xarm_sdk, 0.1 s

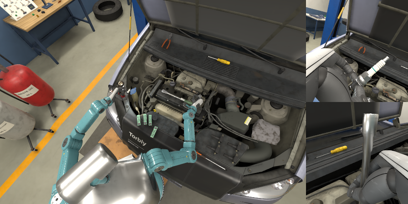R 430 -744 947, 86 -31 -42, -22 -95 24, 0, tips 16 41 124, 17 51 125, 6 45 63. L 534 -234 1168, -20 -86 -46, -96 26 -6, 2, tips 18 -34 106, 19 -57 108, 7 -45 63. Base. Camera -35 -241 2006, 46 -13 -88, -38 -92 -7
right.set_servo_cartesian([429.6, -744.2, 946.8, 150.1, -61.2, 13.6])
right.set_gripper_position(0)
right.move_thumb(15.6, 41.2, 123.8)
right.move_index(16.7, 51.3, 125.1)
right.move_middle(6.4, 44.9, 63.1)
left.set_servo_cartesian([534.4, -233.7, 1168.3, -172.2, -62.0, -112.1])
left.set_gripper_position(16)
left.move_thumb(18.2, -33.9, 106.3)
left.move_index(18.5, -56.9, 107.7)
left.move_middle(6.6, -44.6, 63.2)
base.move(0.0, 0.0, 0.0)

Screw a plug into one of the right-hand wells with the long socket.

right.set_servo_cartesian([467.1, -709.8, 944.1, 145.6, -56.0, 20.4])
right.move_thumb(16.6, 50.3, 120.7)
right.move_index(18.6, 41.5, 121.3)
right.move_middle(6.4, 45.2, 63.7)
left.set_servo_cartesian([534.8, -233.8, 1168.2, -172.2, -62.0, -112.1])
left.set_gripper_position(0)
left.move_thumb(19.2, -40.1, 103.2)
left.move_index(19.5, -51.7, 105.4)
left.move_middle(6.6, -44.7, 63.2)
